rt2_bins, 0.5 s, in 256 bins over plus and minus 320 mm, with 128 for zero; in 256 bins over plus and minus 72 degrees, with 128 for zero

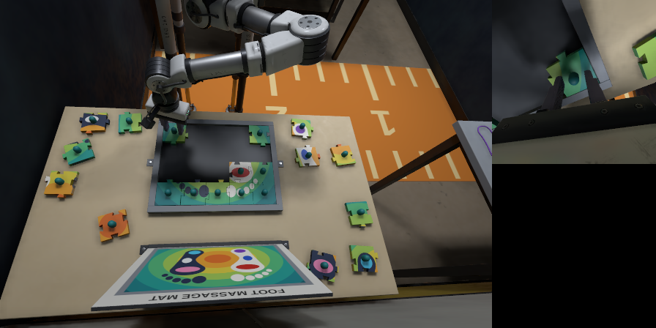R 552 -101 33, 1 0 -100, -27 -96 0, 36. Base. Camera 999 30 711, -43 13 -89, 5 99 12

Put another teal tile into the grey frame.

0 123 107 143 128 129 83 171 128 128 128
